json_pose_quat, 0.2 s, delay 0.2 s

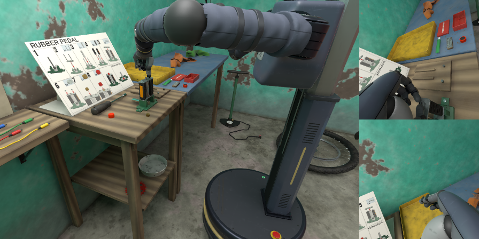R 511 -286 1089, 65 50 -57, 64 -76 7, 96, tips 15 -12 123, 21 106 124, 4 106 125, -13 107 122, -28 104 102. L 568 43 922, 0 0 -100, -43 90 0, 0, tips 18 -35 107, 19 -55 108, 7 -45 65, -10 -43 57, -22 -42 52. Base. Camera 271 870 1190, 16 -86 -48, -98 -20 3
{"right": {"position": [0.511, -0.286, 1.089], "rotation": [0.129, -0.827, -0.319, -0.445], "gripper": 0.096, "thumb": [0.015, -0.012, 0.123], "index": [0.021, 0.106, 0.124], "middle": [0.004, 0.106, 0.125], "ring": [-0.013, 0.107, 0.122], "little": [-0.028, 0.104, 0.102]}, "left": {"position": [0.568, 0.043, 0.922], "rotation": [0.000, -0.220, 0.975, 0.000], "gripper": 0.000, "thumb": [0.018, -0.035, 0.107], "index": [0.019, -0.055, 0.108], "middle": [0.007, -0.045, 0.065], "ring": [-0.010, -0.043, 0.057], "little": [-0.022, -0.042, 0.052]}, "base": [0.000, 0.000, 0.000]}

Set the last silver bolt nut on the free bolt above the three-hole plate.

{"right": {"position": [0.512, -0.286, 1.089]}, "left": {"position": [0.567, 0.045, 0.921], "rotation": [-0.002, -0.477, 0.879, 0.002], "gripper": 0.007, "thumb": [0.018, -0.031, 0.107], "index": [0.017, -0.062, 0.108], "middle": [0.007, -0.044, 0.067], "ring": [-0.010, -0.043, 0.059], "little": [-0.022, -0.042, 0.054]}}
